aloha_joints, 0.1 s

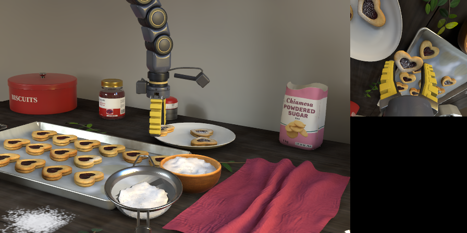R joints -47 21 -10 17 12 16 34, 258 423 72, 1 1 -100, 39 -92 0, 53. Camera 786 -444 357, -47 84 -25, 87 50 3
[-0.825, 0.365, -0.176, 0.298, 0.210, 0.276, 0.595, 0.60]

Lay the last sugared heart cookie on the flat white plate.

[-0.813, 0.417, -0.202, 0.207, 0.148, 0.347, 0.710, 0.56]
